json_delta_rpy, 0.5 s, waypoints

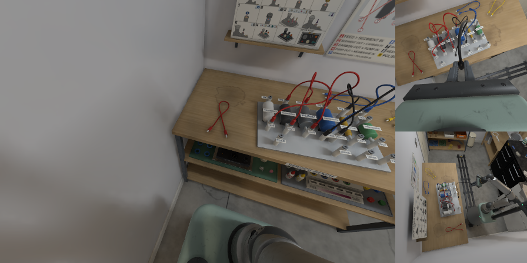R 365 -192 1270, 54 -15 -83, -23 -97 2, 14. Base. Camera 2 173 1422, 56 19 -80, 32 -95 0

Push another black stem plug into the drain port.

{"arm": {"position": {"x": 6.4, "y": -25.5, "z": 0.8}, "rotation": {"roll": 0.1, "pitch": -0.3, "yaw": 4.9}, "grip": 0.00}, "base": {"forward": -0.1, "left": -0.2, "turn_left": 0.0}}
